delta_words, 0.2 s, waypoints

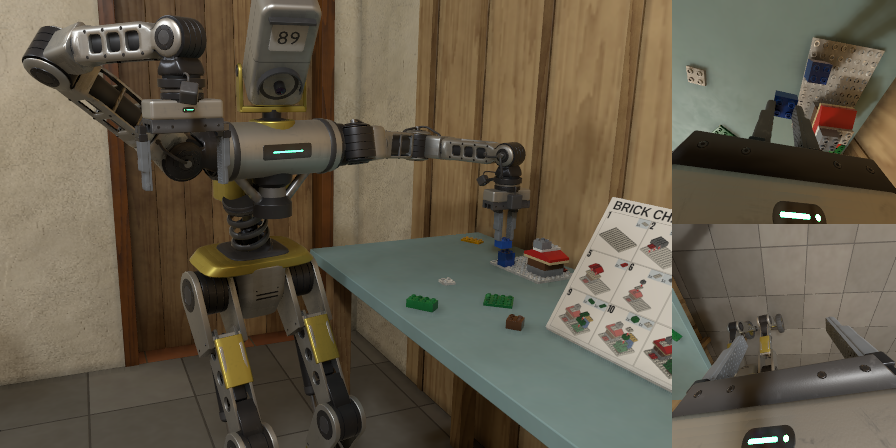R -230 153 945, 0 100 0, -84 0 -55, 110. L 437 391 1548, 0 100 -1, 94 0 34, 25. Base. Camera 497, 0 23 97, 100 -1 0

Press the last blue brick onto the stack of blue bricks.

R right 0 L right 19 up 5 away 40 ccw 3 close 25 B500500500
